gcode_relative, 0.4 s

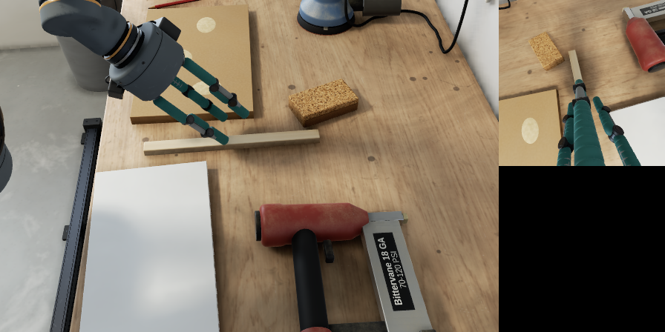R 472 307 61, 64 0 -77, 39 -86 32, 46. Camera 497 -337 683, 1 66 -75, 100 -6 -4

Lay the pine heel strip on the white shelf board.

G91 G1 X7.5 Y0.7 Z-27.1 A0.0 B0.0 C0.0 S35.7
